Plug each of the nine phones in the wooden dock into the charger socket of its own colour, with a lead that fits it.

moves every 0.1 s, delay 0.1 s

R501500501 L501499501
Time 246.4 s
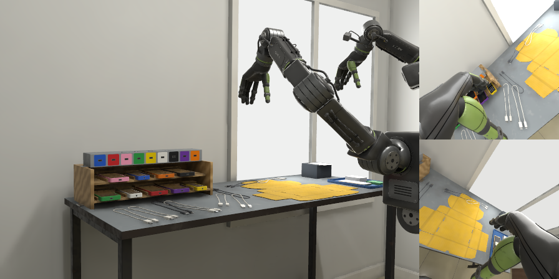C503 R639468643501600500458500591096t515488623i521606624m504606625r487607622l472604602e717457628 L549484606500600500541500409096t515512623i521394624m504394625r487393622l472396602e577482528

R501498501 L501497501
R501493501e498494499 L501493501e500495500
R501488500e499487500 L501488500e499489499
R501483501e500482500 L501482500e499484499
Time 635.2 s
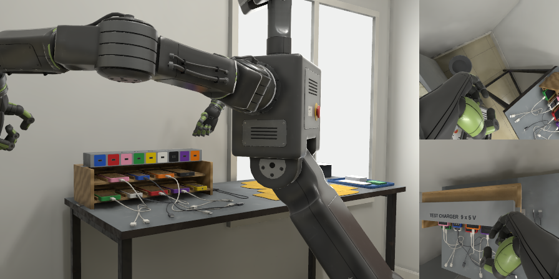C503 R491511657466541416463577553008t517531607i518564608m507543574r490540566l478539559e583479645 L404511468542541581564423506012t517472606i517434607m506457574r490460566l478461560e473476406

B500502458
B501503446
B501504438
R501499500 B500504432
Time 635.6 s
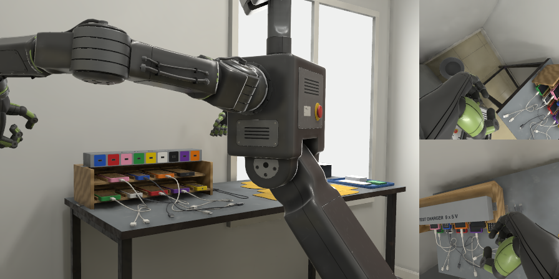C503 R512511663454541421471577557008t517531607i518564608m507543574r490540566l478539559e598479640 L398511489553541574564423497012t517472606i517434607m506457574r490460566l478461560e460476416

B500504429
B501504429
B501504433
B501503440
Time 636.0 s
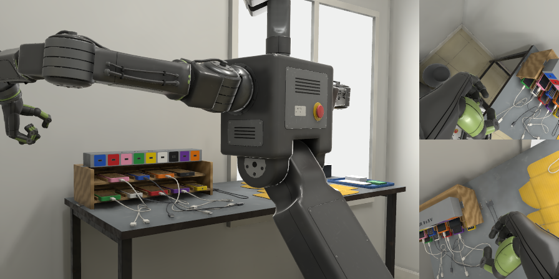C503 R548511668436541435486577563008t517531607i518564608m507543574r490540566l478539559e629479622 L396511525569541559562423481012t517472606i517434607m506457574r490460566l478461560e436476442

B500503449
B500502460
B500501473
B500501488
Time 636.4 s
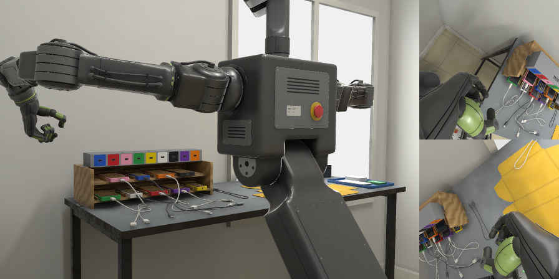C503 R566511667429541443493577564008t517531607i518564608m507543574r490540566l478539559e640479612 L398511544576541550559423474012t517472606i517434607m506457574r490460566l478461560e429476455

hold
hold
hold
hold
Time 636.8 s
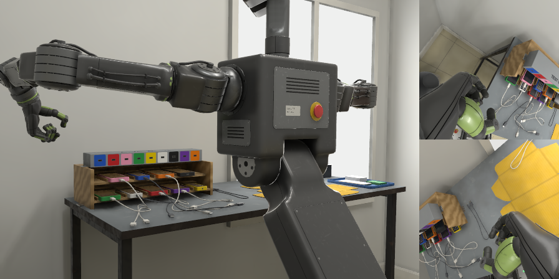C503 R567511666429541444494577564008t517531607i518564608m507543574r490540566l478539559e642479610 L398511545576541549559423473012t517472606i517434607m506457574r490460566l478461560e428476458

hold
L510503504501501502500t499510501i499491500
L520507508501502504500t498517508i498481512
L527509511501503505500t498519515i498481517
L531511513501504506500t501516516i499488514
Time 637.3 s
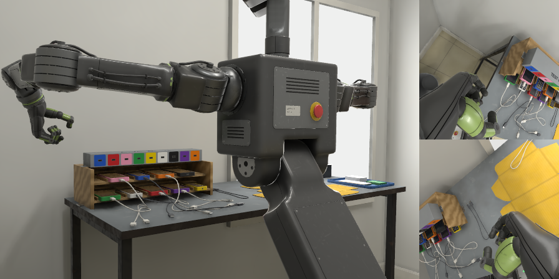C503 R568511666429541444494577564008t517531607i518564608m507543574r490540566l478539559e642479610 L404513548576544548561426472031t516484611i515420616m506456574r490460566l478461560e428477455

L539515517502505508500t501509509i500494506
L546518521502506510500t500503503
L550520523502506510500t499501501
L552520523502506510500t498501500
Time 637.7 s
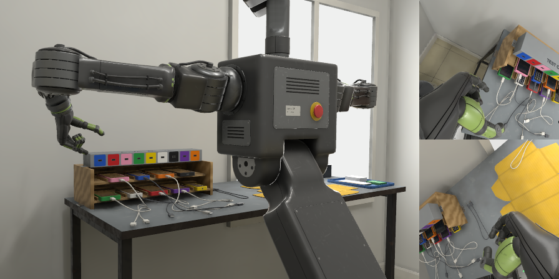C503 R568511666429541444494577564008t517531607i518564608m507543574r490540566l478539559e642479610 L419520555574551544567434466048t517496624i515410625m506456574r490460566l478461560e429479454

L553520523503506510500t499501500e495494515
L552521523503506511500e493490521
L552520523502506511500
L552520523502506510500
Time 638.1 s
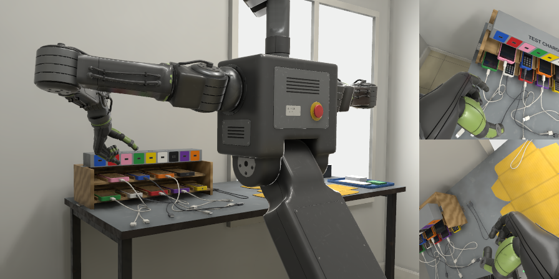C503 R568511666429541444494577564008t517531607i518564608m507543574r490540566l478539559e642479610 L442530565569561539573446457048t515496624i515410625m506456574r490460566l478461560e427476460

L552520523503506510500
L552521523503506510500
L552520523503506511500
L551520524503506511500
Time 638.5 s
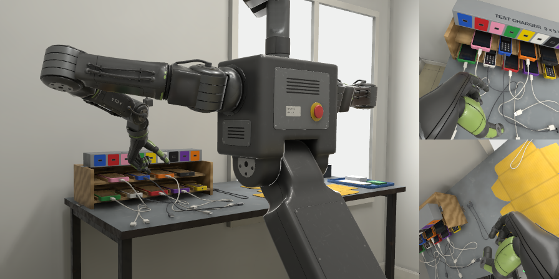C503 R568511666429541444494577564008t517531607i518564608m507543574r490540566l478539559e642479610 L465540576562571534575459448048t515496624i515410625m506456574r490460566l478461560e423474480

L552520524503506510500e508514571
L552520523503506510500e516517572
L552520523503506511500e524520572
Re500498500 L552520523503506510500e532521569
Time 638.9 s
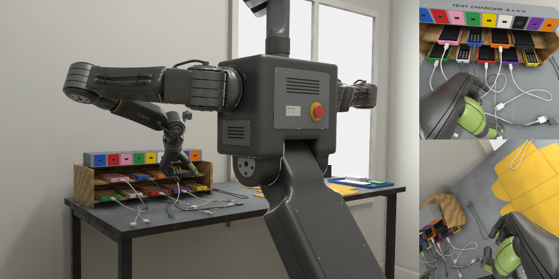C503 R568511667428541444494577564008t517531607i518564608m507543574r490540566l478539559e642479610 L488550587553579531575473440048t515496624i515410625m506456574r490460566l478461560e426481511

L552520523503506510500e540521564
L552521522503506510500e547520559
L549519520503506510500e547518549
L544516518502505509500
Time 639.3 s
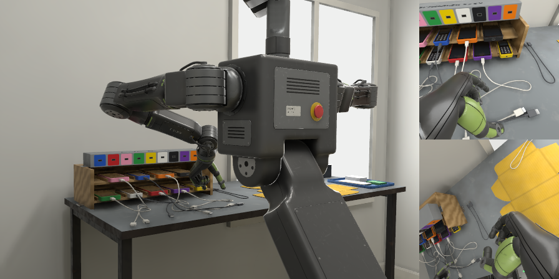C503 R568511667429541444494577564008t517531607i518564608m507543574r490540566l478539559e642479610 L514561599541586530572489431048t515496624i515410625m506456574r490460566l478461560e448491544

L533514513502504507500
L523513509502503505500
L516513506502503503500e518518508
L511512503502502502500e510523501
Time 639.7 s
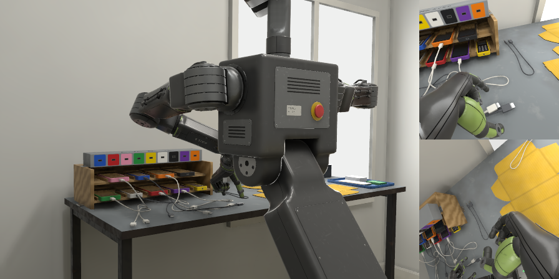C503 R568511666428541444494577564008t517531607i518564608m507543574r490540566l478539559e642479610 L527568605534589530568498427048t515497624i515410625m506456574r490460566l478461560e461498553

L505506501e505516499
L502501499501501500500
L500499499
hold
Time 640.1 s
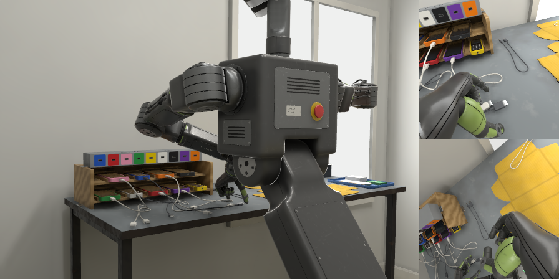C503 R568511666428541444494577564008t517531607i518564608m507543574r490540566l478539559e642479610 L529571606534589530567500426048t515497624i515410625m506456574r490460566l478461560e462502552

hold
hold
hold
L499499499
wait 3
Lt501496496i500508490
Lt501490489i501512482
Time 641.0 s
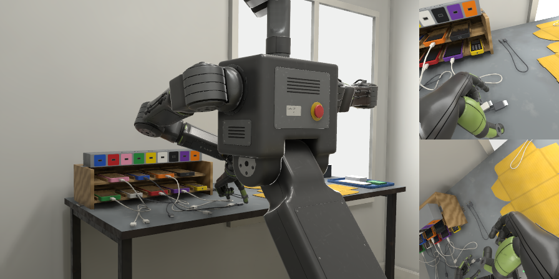C503 R568511666428541444494577564008t517531607i518564608m507543574r490540566l478539559e642479610 L529571606534589530567500426048t515496624i515410625m506456574r490460566l478461560e461502552

Lt500489483i501510484
Lt500491486i501508491
Lt500491492i501510498
Lt501490498i501505500
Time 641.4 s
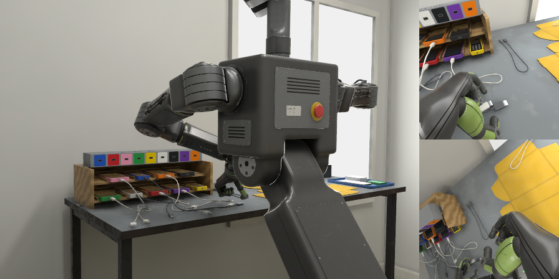C503 R568511666428541444494577564008t517531607i518564608m507543574r490540566l478539559e642479610 L529571606534589530567500426027t516483608i516426607m506456574r490460566l478461560e461502552

Lt501496499i501505500
Lt500499500i500502500
hold
Lt500497500
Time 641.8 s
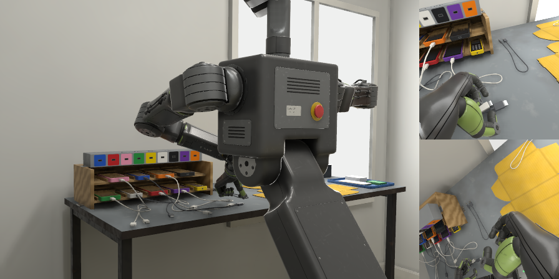C503 R568511666428541444494577564008t517531607i518564608m507543574r490540566l478539559e642479610 L529571606534589530567500426018t517477606i517432607m506456574r490460566l478461560e461502552

Lt500499499i500503499
Lt501498500i500500501
Lt501497499i501504499m500500499r500500499l500500499
Lt500499500i500499500m499500500r500500501l501500500
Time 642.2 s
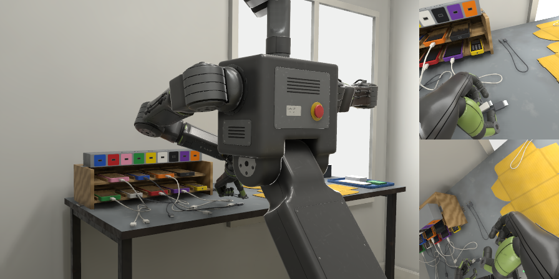C503 R568511666428541444494577564008t517531607i518564608m507543574r490540566l478539559e642479610 L529571606534589530567500426016t517475606i517433608m506456574r490460566l478461560e461502552

Lm500500501r500500501
Lm500500501
hold
L501500500498499503500e505501503
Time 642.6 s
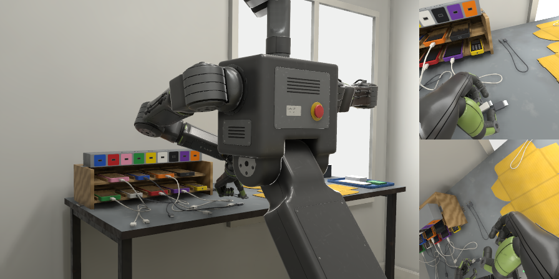C503 R568511666428541444494577564008t517531607i518564608m507543574r490540566l478539559e642479610 L529571606534589530567500426015t517474606i517432607m506457575r490460567l479461560e461502552

L503502502494499507500e512507505
L505504504491499509500e519511507
L505506505490498511500e523512508
L505507504490498511500e525514507
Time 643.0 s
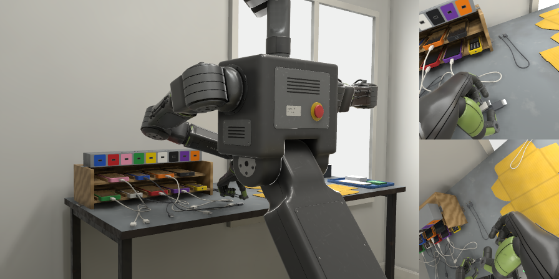C503 R568511666428541444494577564008t517531607i518564608m507543574r490540566l478539559e642479610 L530573607524595522568500427015t517474606i517432607m506457575r490460567l479461560e466505554

L505507504491499511500e524515505
L504508502493499508500e521515503
L502509500e512514499
L500509499e505513497
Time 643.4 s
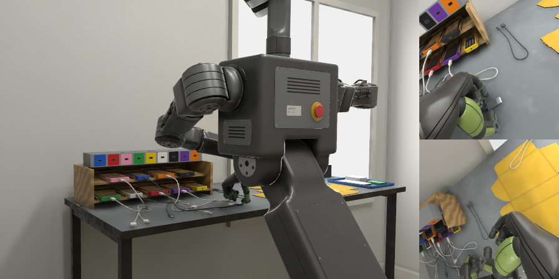C503 R568511667428541444494577564008t517531607i518564608m507543574r490540566l478539559e642479610 L532578608510599509570500428015t517474606i517432607m506457575r490460567l479461560e476512555

L499507499e503512496
L500504499e503509497
L500502499
Lt501500501
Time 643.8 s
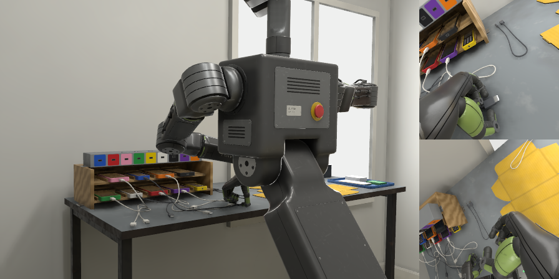C503 R568511666429541444494577564008t517531607i518564608m507543574r490540566l478539559e642479610 L532580608510599510570500428015t517474605i517432607m506457575r490460567l479461560e476516554

hold
Li500500501
Lt501496501i500504500
hold
Li501505501
Li501504501
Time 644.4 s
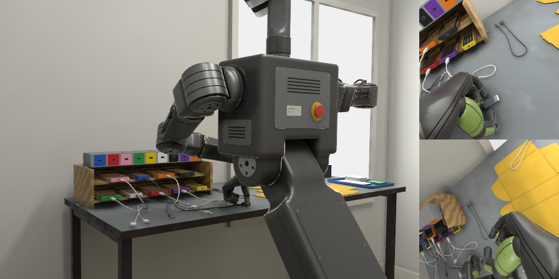C503 R568511666428541444494577564008t517531607i518564608m507543574r490540566l478539559e642479610 L532580608510599510569500428012t517473606i518435607m506457575r490460567l479461560e476516554

Li501505500
Lt500501500i500505500
Lt500502500i500505500
Li500505500
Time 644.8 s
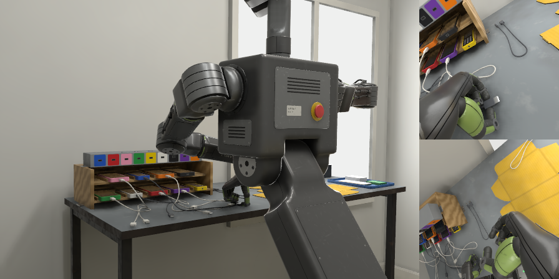C503 R568511666428541444494577564008t517531607i518564608m507543574r490540566l478539559e642479610 L532580608510599510569500428008t517471606i518440608m506457575r490460567l479461560e476516554

Li500505500
Li500505500
Li500500501
Lt501496499i501503498m500500499r500500499l500500499
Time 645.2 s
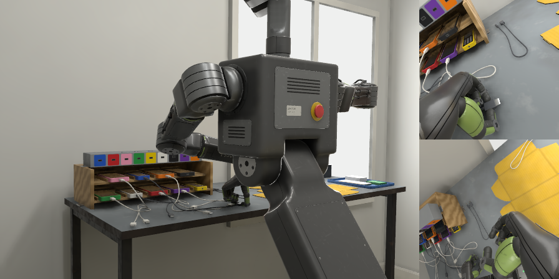C503 R568511666428541444494577564008t517531607i518564608m507543574r490540566l478539559e642479610 L531580609510599510570500428008t517473606i519444608m506457575r490460567l479461560e476516554

Lt501492498i501506496m500500497r500500497l500500497
Lt501489497i502509495
L500499498t501492497m500500497r500500497l501500497
L499496499t500493496i502511494m500500497r500500497l501499497e501503499
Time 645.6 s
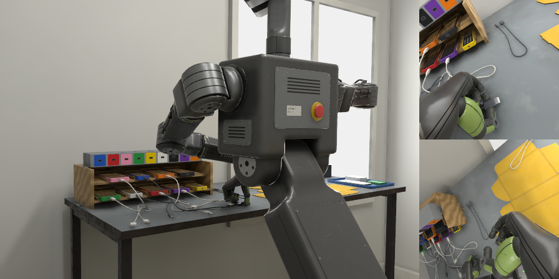C503 R568511666428541444494577564008t517531607i518564608m507543574r490540566l478539559e642479610 L532580608510599510569500428005t518469606i519442608m506456572r490460564l479461557e476516554

L500491500m500500497r500500497e500504498
L500487499t499498497i500509494m500500497r500500497l500500498e500504498
L500485498t499501498i500506496m500500497r500500497l500500498e500504498
L499484498i501507496m500500497l500500498e500505497
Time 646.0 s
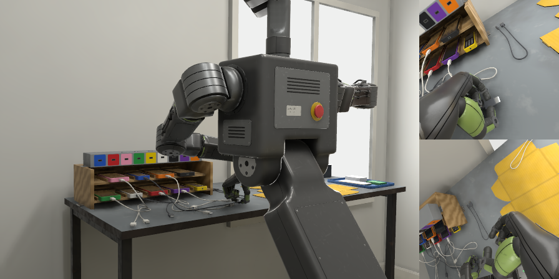C503 R568511667429541444494577564008t517531607i518564608m507543574r490540566l478539559e642479610 L532576608510599510569500428005t518469606i518442608m506456568r490460560l479460554e475518553

L499486499m500500497r500499497l500499498e501505498
L500493499m500500497
hold
hold
